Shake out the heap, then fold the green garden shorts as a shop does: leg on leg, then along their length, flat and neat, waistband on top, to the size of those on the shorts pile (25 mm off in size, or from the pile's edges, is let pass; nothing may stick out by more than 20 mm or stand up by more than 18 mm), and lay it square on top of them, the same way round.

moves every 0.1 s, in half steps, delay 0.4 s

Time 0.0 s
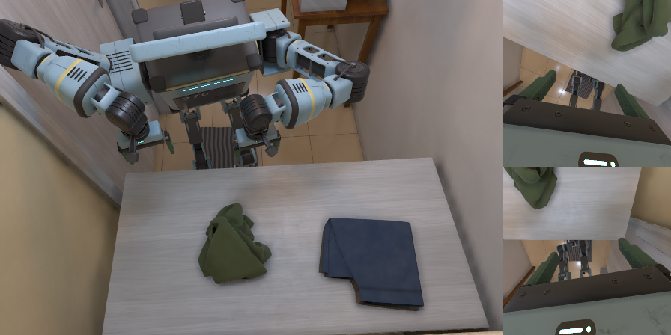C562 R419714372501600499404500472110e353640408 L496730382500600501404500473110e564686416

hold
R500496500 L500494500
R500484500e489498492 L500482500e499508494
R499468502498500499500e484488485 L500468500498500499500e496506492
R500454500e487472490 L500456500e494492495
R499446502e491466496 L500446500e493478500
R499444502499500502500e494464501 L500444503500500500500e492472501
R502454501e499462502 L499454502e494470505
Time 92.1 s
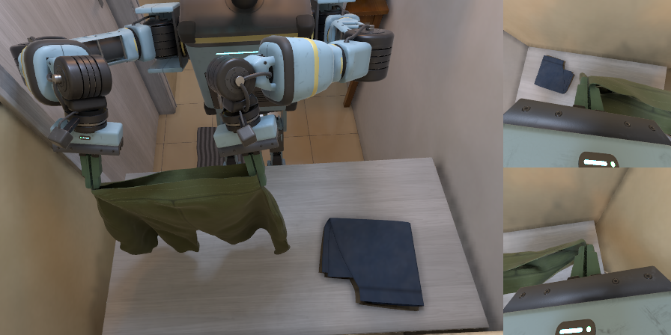C562 R415649319482583446403476496003e373639393 L500653321523582448403524496002e554627382

hold
hold
hold
hold
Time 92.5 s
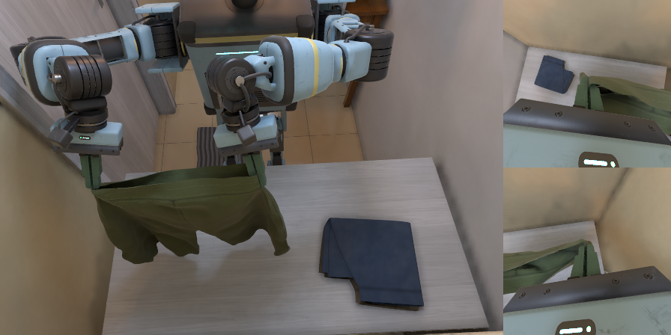C562 R415649319482583446403476496003e373639393 L500653321523582448403524496002e554627382

hold
hold
hold
hold
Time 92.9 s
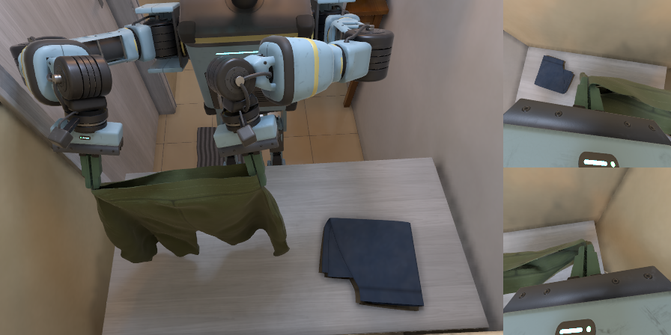C562 R415649319482583446403476496003e373639393 L500653321523582448403524496002e554627382

hold
hold
hold
hold
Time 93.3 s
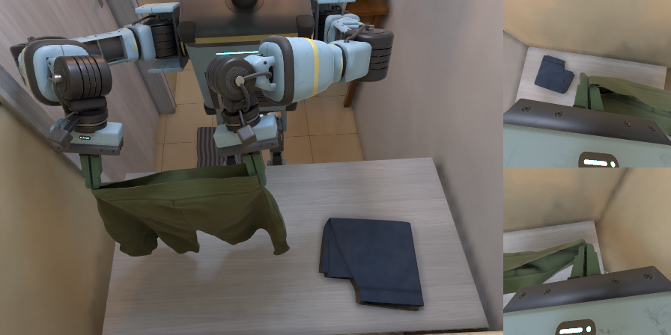C562 R415649319482583446403476496003e373639393 L500653321523582448403524496002e554627382

hold
R502500487497500500500 L502500487497500500500
R505500474496498499500 L506500472494500501500
R508502463494498498500 L507502460494502501500
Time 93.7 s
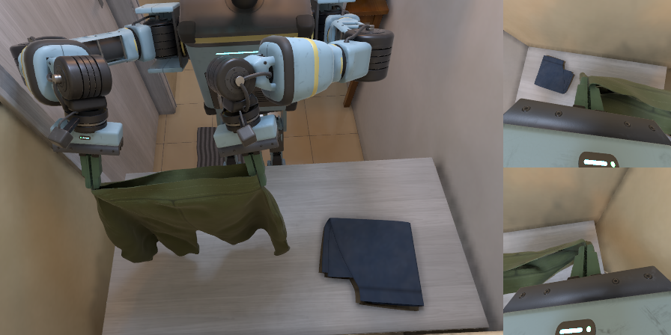C562 R415649319482583446403476496003e373639393 L500653321523582448403524496002e554627382

R510500457492500497500 L508500456493502502500
R511502453492498497500 L509500452490502503500
R511502448491498496500 L511500448490502503500
R512502444490498497500 L512500444490502503500
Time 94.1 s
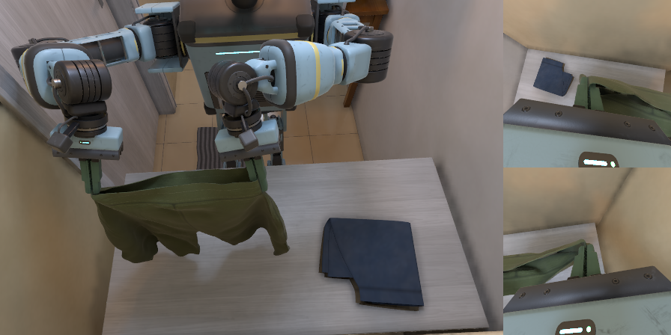C562 R416649315483582445403477495003e374639392 L500653317522581446403523495002e554628381

R512502441490498497500 L510500440489502502500
R513502440488498496500e522504481 L511500438489502502500
R511502438488498496500e523502483 L513502437489502504500e486510495
R512502441489498494500 L513500437489502504500
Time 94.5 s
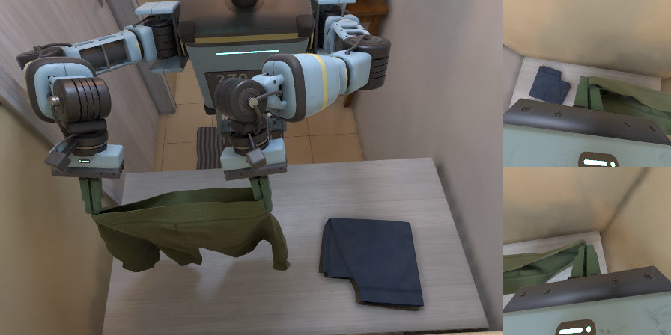C562 R418650305486579440402479496003e378640388 L502653306519578441402521496002e554631379

R513498442489498494500 L512498441488502503500
R512504444490498497500 L512504444489502502500
R511502446490498497500 L511500446489502502500
R509500452491498496500 L510498450490500503500
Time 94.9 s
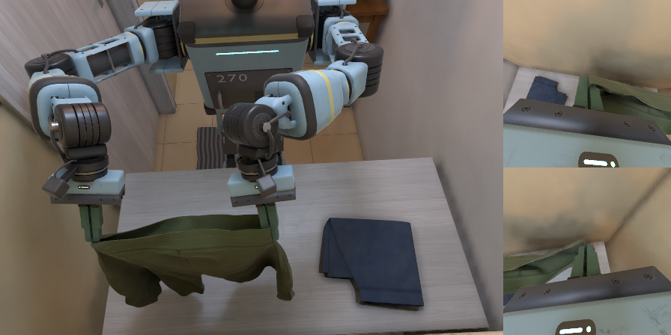C562 R421651291489574434402482496003e383642383 L505654292517574435402518495002e551634378

R507500458492498497500 L508500456493500502500
R508498463493500500500 L506500462493500502500
R507500470494500498500 L506500469494500501500
R505500484 L503500482
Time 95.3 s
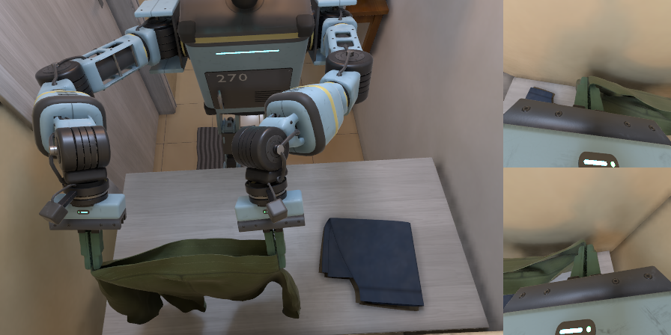C562 R423651279492570429401485496003e390643379 L508654279514569429401516495002e547638376

L501498496497500500500
hold
hold
hold
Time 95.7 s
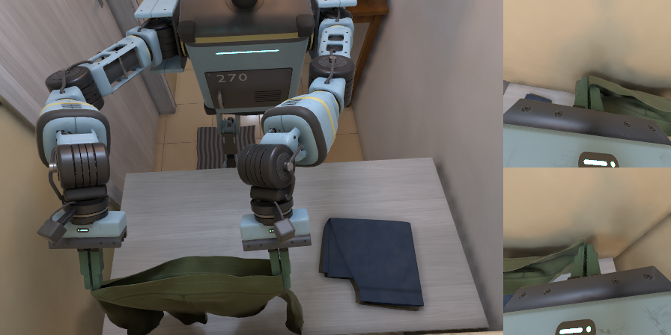C562 R425652271494567426401486496003e395645375 L509655272513567427401514495002e538641376

hold
hold
hold
hold
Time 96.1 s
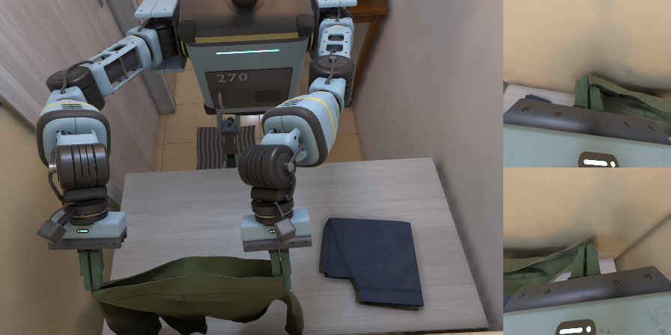C562 R425651271494567426401486496003e396645375 L509654272513566426401514495002e538641376

Re500522493
Re504536488
R501502498499500502500e508538486
R501496498e510532487
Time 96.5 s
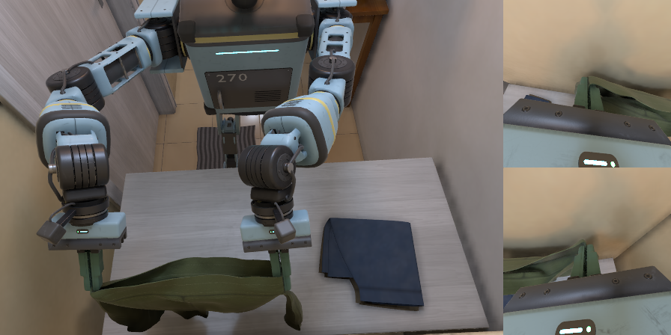C562 R425651271494567426401486496003e396645375 L509654271513566426401514495002e538641376

Re512534487
Re514534488
R499496502e516530489
Re518532489
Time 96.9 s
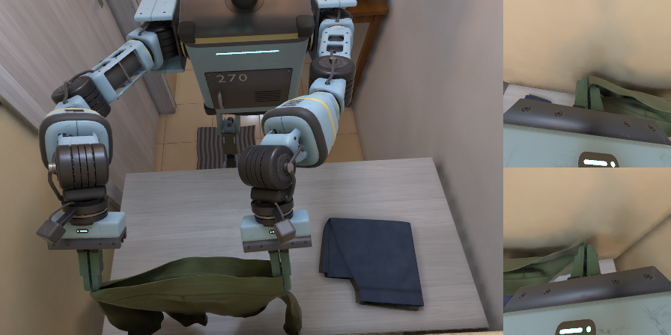C562 R425651271494566425401486495003e397650373 L509654271513566426401514495002e538641376

Re521530489
R501498498e526528489
Re527526491
Re527526491
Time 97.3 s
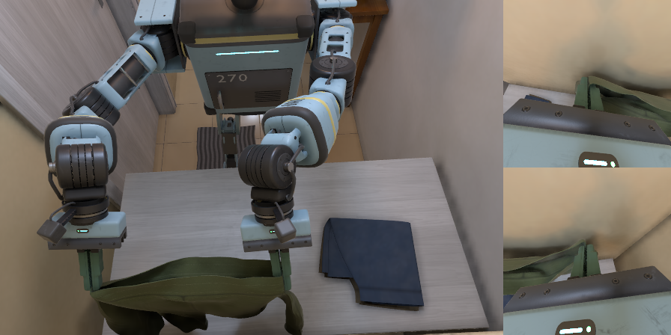C562 R425651271494567426401486495003e400657370 L509654271513566426401514495002e539641376

R500498500e529524492
Re533522493
Re535518494
Re535520494
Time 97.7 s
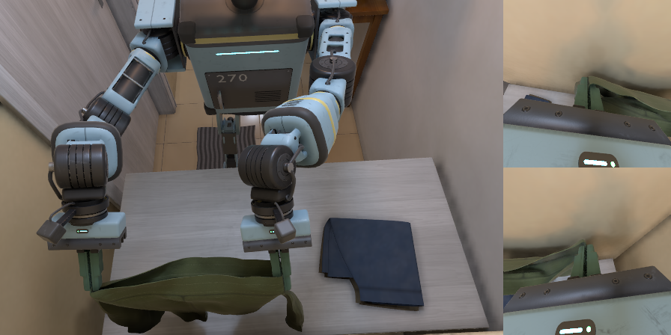C562 R425651271494567426401486495003e405663367 L509654271513566426401514495002e538641376

R499500502e535520494
R499500502e531514496
R500496500
hold
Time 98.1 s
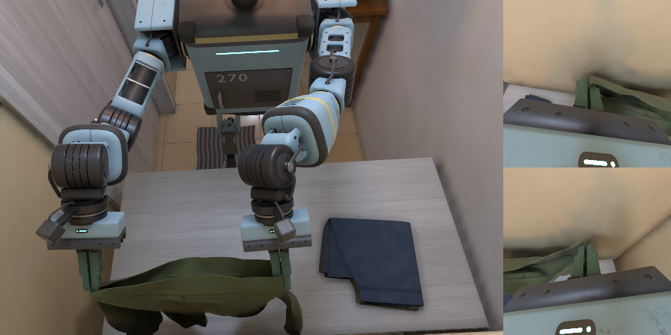C562 R425651271494567426401486495003e412668365 L509654272513566426401514495002e538641376

hold
hold
L500498500
hold
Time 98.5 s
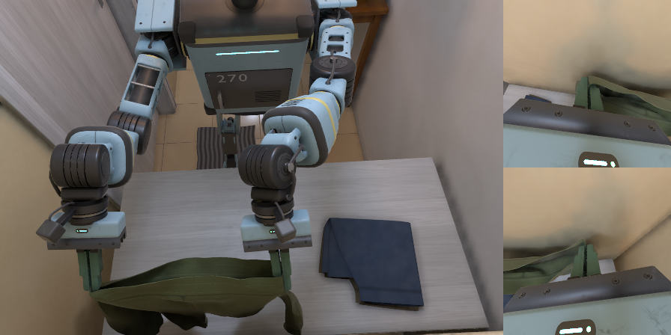C562 R425651271494567426401486495003e418670364 L509654271513566426401514495002e538641376

hold
hold
hold
hold
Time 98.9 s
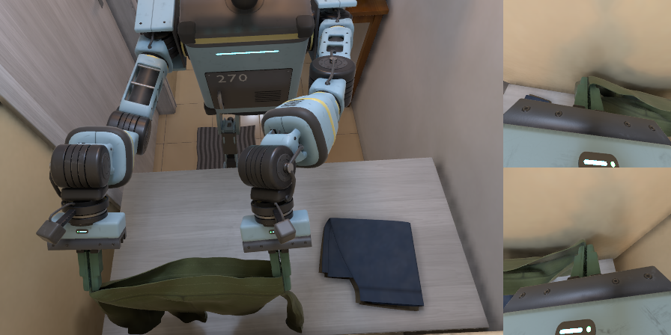C562 R425651271494567426401486495003e418670364 L509654271513566426401514495002e538641376

hold
hold
hold
hold
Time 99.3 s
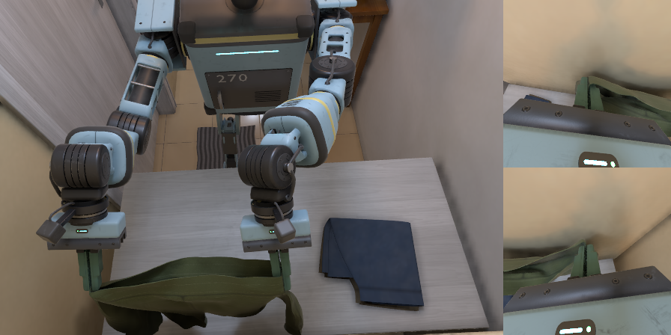C562 R425651271494567426401486495003e418670364 L509654271513566426401514495002e538641376

hold
hold
hold
hold
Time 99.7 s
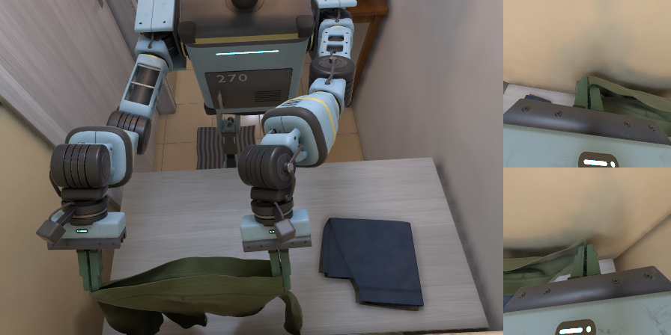C562 R425651271494567426401486495003e418670364 L509654271513566426401514495002e538641376

hold
hold
hold
hold
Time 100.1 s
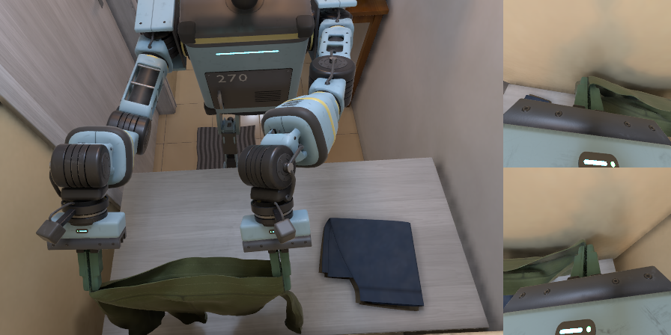C562 R425651271494567426401486495003e418670364 L509654271513566426401514495002e538641376

hold
hold
hold
hold
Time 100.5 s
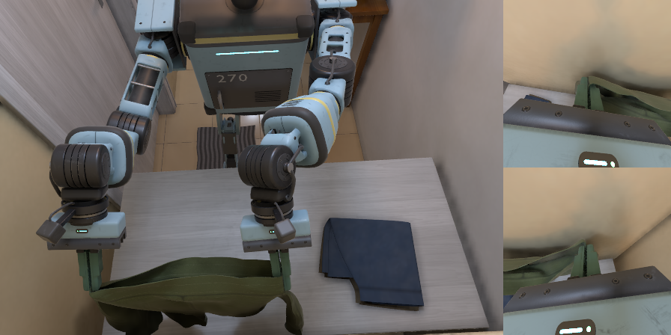C562 R425651271494567426401486495003e418670364 L509654271513566426401514495002e538641376

hold
hold
hold
hold
